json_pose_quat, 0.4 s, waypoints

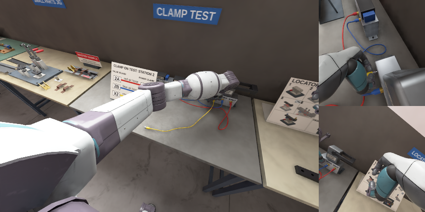R 667 -457 310, 29 1 -96, 96 0 29, 11, tips 24 36 133, 26 81 135, 9 54 93. L 831 -123 43, 30 -45 -84, 4 -88 48, 0, tips 24 -42 133, 27 -69 136, 8 -56 78. Base. Head 22 49. Camera 112 29 678, 61 25 -75, 37 -93 0
{"right": {"position": [0.667, -0.457, 0.310], "rotation": [0.103, 0.699, 0.699, 0.107], "gripper": 0.011, "thumb": [0.024, 0.036, 0.133], "index": [0.026, 0.081, 0.135], "middle": [0.009, 0.054, 0.093]}, "left": {"position": [0.831, -0.123, 0.043], "rotation": [0.243, 0.958, 0.057, 0.144], "gripper": 0.000, "thumb": [0.024, -0.042, 0.133], "index": [0.027, -0.069, 0.136], "middle": [0.008, -0.056, 0.078]}, "base": [0.000, 0.000, 0.000], "head": [0.381, 0.852]}

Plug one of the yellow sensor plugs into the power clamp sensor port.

{"right": {"index": [0.025, 0.082, 0.135]}, "left": {"position": [0.833, -0.122, 0.044], "rotation": [0.242, 0.958, 0.054, 0.143], "thumb": [0.028, -0.060, 0.124], "index": [0.031, -0.052, 0.124]}, "head": [0.378, 0.851]}
